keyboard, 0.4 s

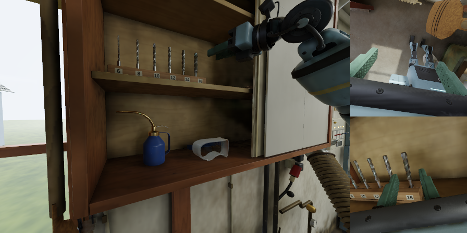R 138 -197 409, -62 -6 79, 79 -2 62, 38. L -351 58 93, 0 100 0, 92 0 39, 110. Camera 1487, 0 4 100, 100 0 0

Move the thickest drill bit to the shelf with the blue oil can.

R> a1 r1 w5 k1 e1
